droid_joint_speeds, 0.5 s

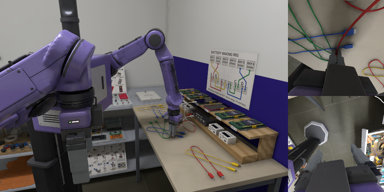R joints 136 106 75 142 -4 -159 86, 279 -360 315, 0 0 -100, 42 -91 0, 94. L joints 125 2 -11 112 34 -18 28, 420 318 25, 0 0 -100, 87 -49 -1, 7. Torso joints 772. Base. Camera 479 -655 556, -22 93 -30, 97 22 -1

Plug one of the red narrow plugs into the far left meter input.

[0.00, -0.01, 0.00, 0.00, 0.00, 0.01, 0.00, 0.00, 0.45, 0.15, -0.20, 0.18, -0.32, -0.29, -0.41, 1.00, 0.000, 0.000, 0.000, 0.000]
